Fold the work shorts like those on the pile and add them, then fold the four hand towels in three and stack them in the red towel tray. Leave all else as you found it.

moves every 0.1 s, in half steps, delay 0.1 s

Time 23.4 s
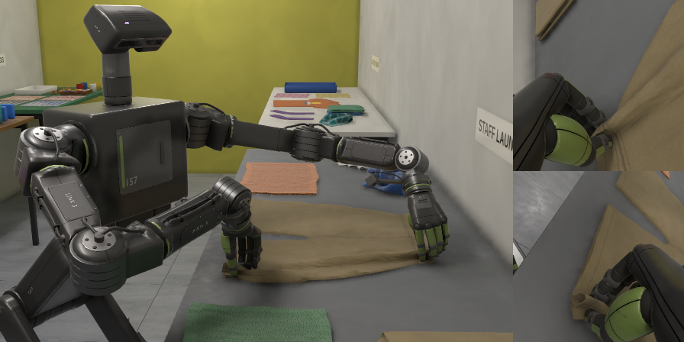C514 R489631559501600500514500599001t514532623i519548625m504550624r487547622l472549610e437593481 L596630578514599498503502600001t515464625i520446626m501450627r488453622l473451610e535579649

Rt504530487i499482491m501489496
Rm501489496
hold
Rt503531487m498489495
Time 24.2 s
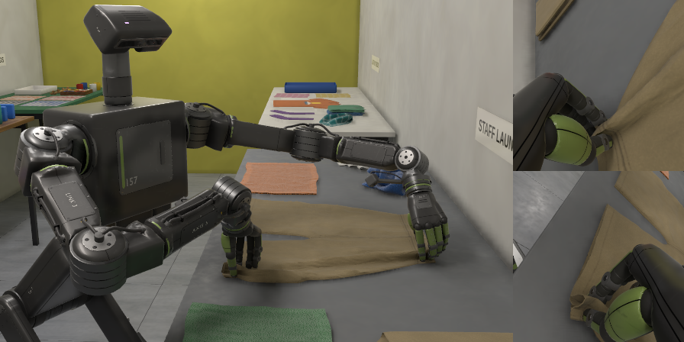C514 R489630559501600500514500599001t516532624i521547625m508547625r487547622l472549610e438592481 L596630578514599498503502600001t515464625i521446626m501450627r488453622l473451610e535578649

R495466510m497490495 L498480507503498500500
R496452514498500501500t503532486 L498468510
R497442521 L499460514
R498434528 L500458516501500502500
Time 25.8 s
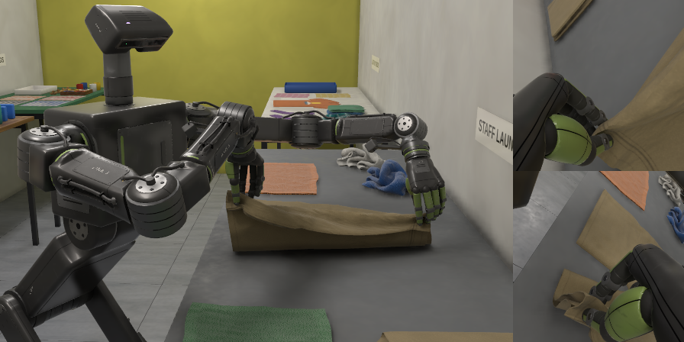C514 R491596581500600499514501599000t516532624i521548625m508548626r487547622l472549610e459573494 L597613591513599500503500600001t515463625i521445627m501450627r488453622l473451610e533571658

hold
hold
R496500501
hold
hold
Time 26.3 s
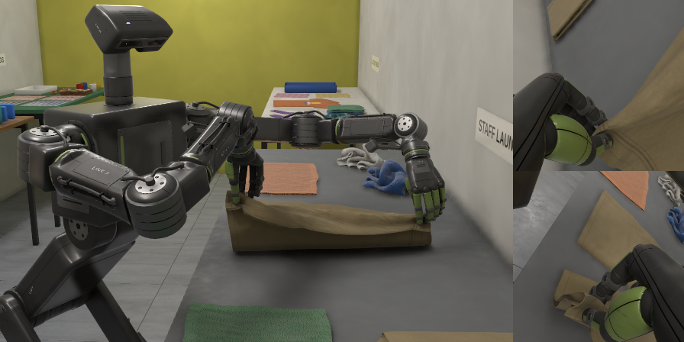C514 R490597581500600500514500599000t516532624i521548625m508548626r487547622l472549610e459573494 L597613591513599500503500600001t515463625i521445627m501450627r488453622l473451610e533571658

hold
B498503500
B492512500
B484525500
L498496510499500498500 B477537500
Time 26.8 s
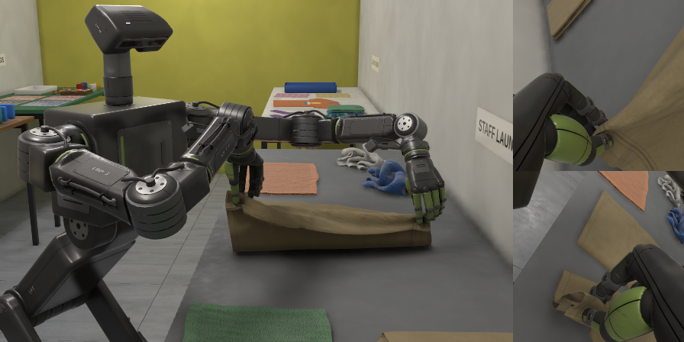C514 R490597584500600500514500599000t516532624i521548625m508548626r487547622l472549610e459573500 L597613593513599500503499600001t515463625i521445627m501450627r488453622l473451610e534571664

B472544500
R499498508498500501500 B470548500
B471547500
B474542500
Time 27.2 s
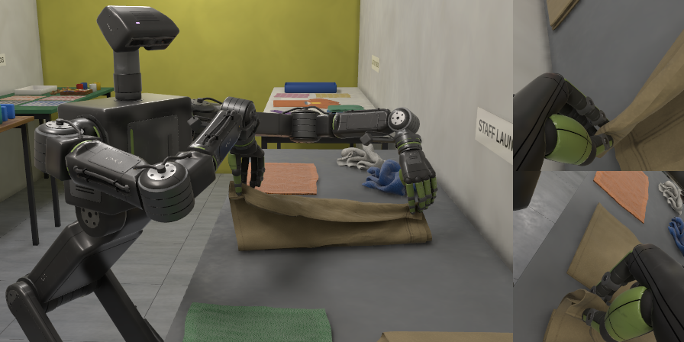C514 R492596609499600499514501599000t516532624i521548625m508548626r487547622l472549610e461573524 L598613619514599499503500600001t515463625i521445627m501450627r488453622l473451610e535571688

B479532500
B486521499
B494509500
hold
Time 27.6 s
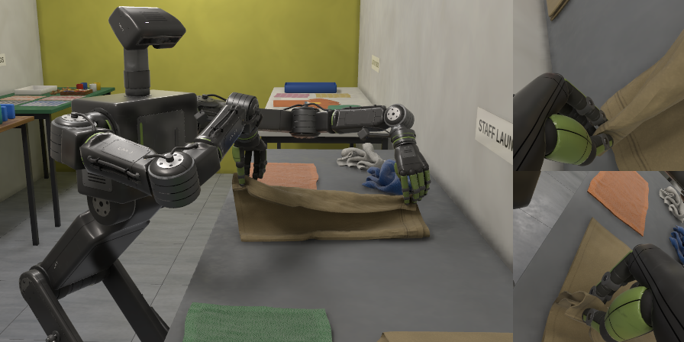C514 R492597624499600499514501599000t516532624i521548625m508548626r487547622l472549610e460573535 L599613633514599499503500600001t515463625i521445627m501450627r488453622l473451610e536571699

hold
hold
hold
hold
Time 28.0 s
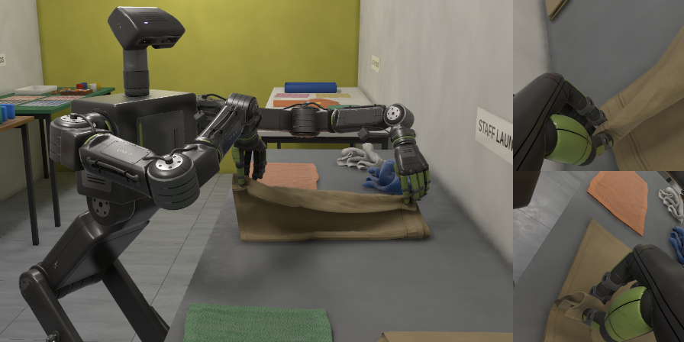C514 R492597622499600500514500599000t516532624i521548625m508548626r487547622l472549610e461573536 L599613631514599500503500600001t515463625i521445627m501450627r488453622l473451610e535571699

hold
hold
hold
hold
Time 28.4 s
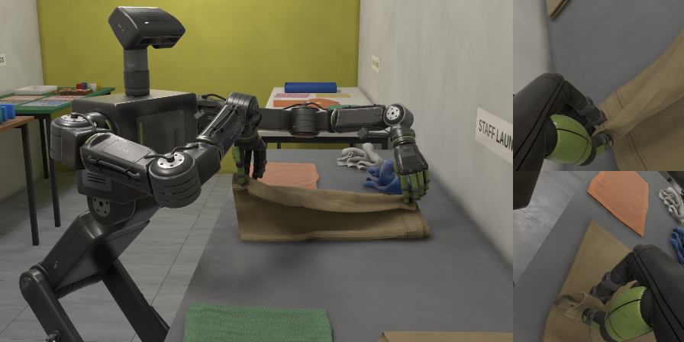C514 R492597623499600499514501599000t516532624i521548625m508548626r487547622l472549610e461573536 L599613632514599500503500600001t515463625i521445627m501450627r488453622l473451610e535571699

hold
hold
hold
L497496497 B500501500
L496496495 B499502500
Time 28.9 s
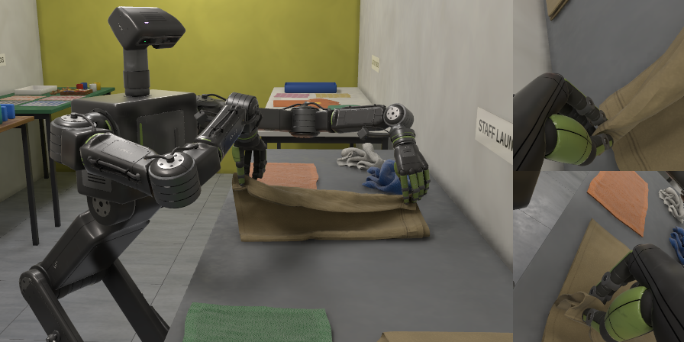C514 R492597623499600499514501599000t516532624i521548625m508548626r487547622l472549610e461573536 L599613632514599500503500600001t515463625i521445627m501450627r488453622l473451610e535571699

L496498493 B498503500
L498498491 B497504500
L497496487 B497505500
L495496485 B496506500
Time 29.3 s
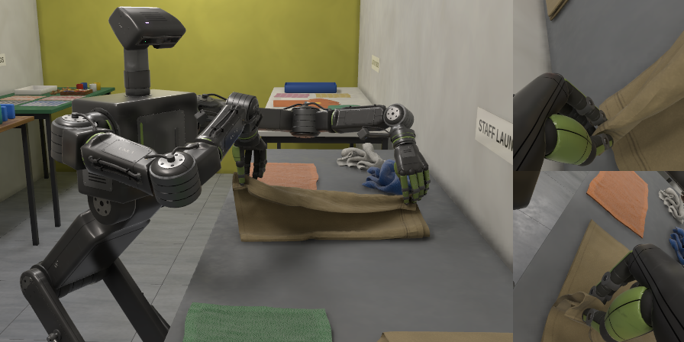C514 R492597625499600499514501599000t516532624i521548625m508548626r487547622l472549610e461573537 L599613632514599500503500600001t515463625i521445627m501450627r488453622l473451610e536572700

L496496483 B496507500
L497496481 B495508500
L497496479 B494509500
L496498477 B494510500
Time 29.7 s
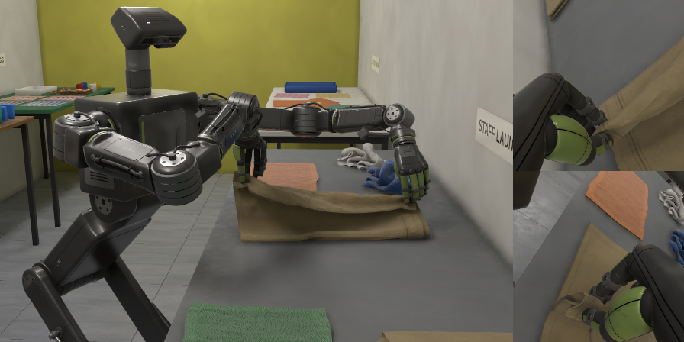C514 R493597628499600500514501599000t516532624i521548625m508548626r487547622l472549610e461573541 L599613632514599500503500600001t515463625i521445627m501450627r488453622l473451610e537572701

L495496475 B494511500
L496496471 B493512500
L496496471 B492513500
L495496470 B492513500
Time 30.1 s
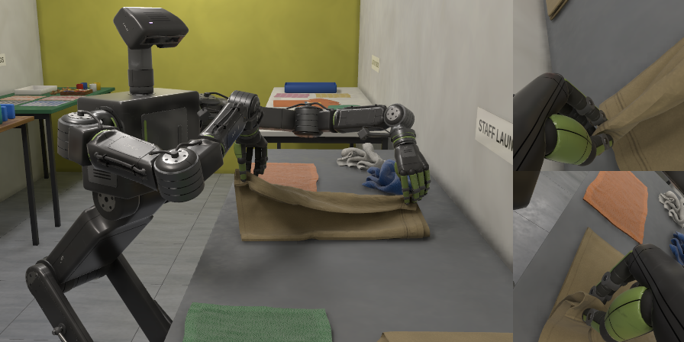C514 R493597635499600500514501599000t516532624i521548625m508548626r487547622l472549610e462573548 L599613632514599500503500600001t515463625i521445627m501450627r488453622l473451610e539572703

L495496470 B492513500
L495496467 B492513499
L495498467 B492514499
L495498467 B492514500
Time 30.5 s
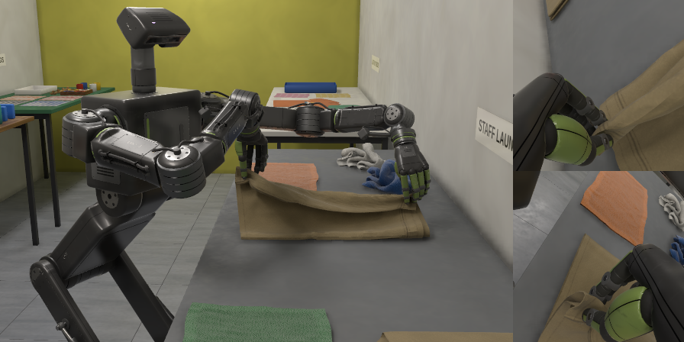C514 R493597641499600499514501599000t516532624i521548625m508548626r487547622l472549610e462573553 L599613632514599500503500600001t515463625i521445627m501450627r488453622l473451610e540572705

L497496469 B491514500
L495496467 B491515500
L494496466 B491515500
L495496467 B492514500
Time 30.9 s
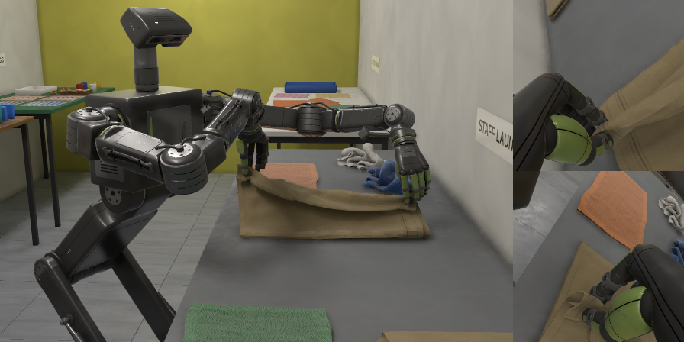C514 R494597649499600499514501599000t516532624i521548625m508548626r487547622l472549610e463573562 L599613632514599500503500600001t515463625i521446627m501450627r488453622l473451610e541572706

L495496467 B492513500
L495496467 B492513500
L495498470 B492513500
L496496474 B492513500
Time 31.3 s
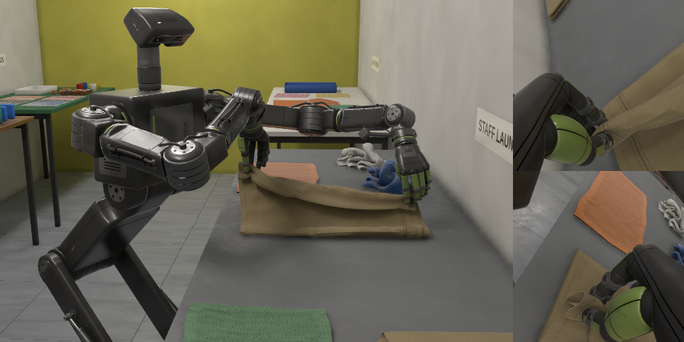C514 R495597656499600499514501599000t516532624i521548625m508548626r487547622l472549610e463573569 L599613632513599500503500600001t515463625i521446627m501450627r488453622l473451610e542572707

L495496473 B493512500
L496496474 B493511499
L496498474 B494510499
L498498476 B494510500
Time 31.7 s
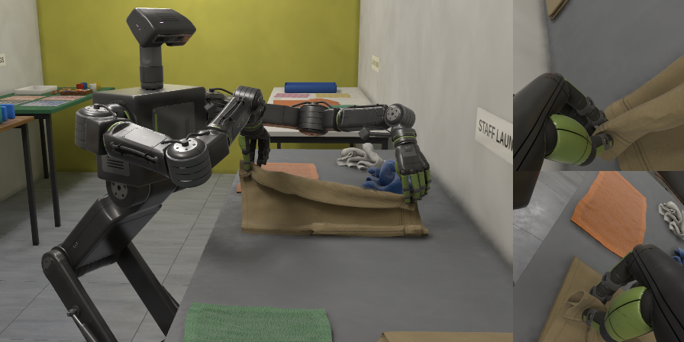C514 R495597662499600499514501599000t516532624i521548625m508548626r487547622l472549610e463573575 L599613632513599500503500600001t515463625i521446627m501450627r488453622l473451610e543571707

L497496479e499488480 B495509500
L498496483e498488483 B495508500
L497496484e497498484 B496507500
L497498487 B496506500
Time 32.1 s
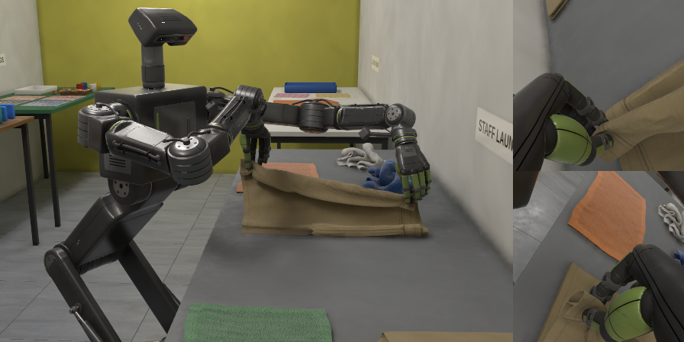C514 R496597666499600499514501599000t516532624i521548625m508547626r487547622l472549610e464573579 L599613632513599500503500600001t515463625i521446627m501450627r488453622l473451610e543570708

L499498490 B497505500
L498496491 B498503500
B499502500
L500496497
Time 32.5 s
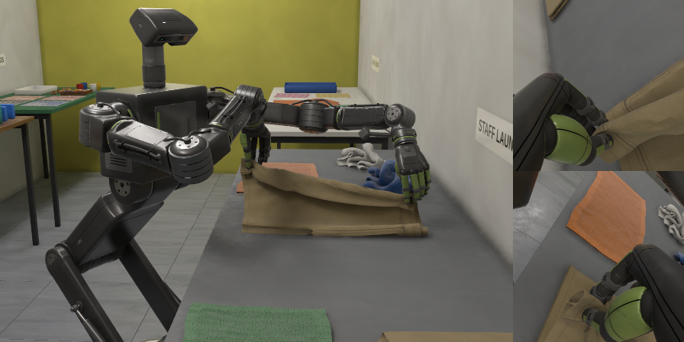C514 R496597668499600499514501599000t516532624i521548625m508547626r487547622l472549610e464573581 L599613632513599500503500600001t515463625i521446627m501450627r488453622l473451610e543570708

hold
hold
hold
R497498500 L496496501500500500500
hold
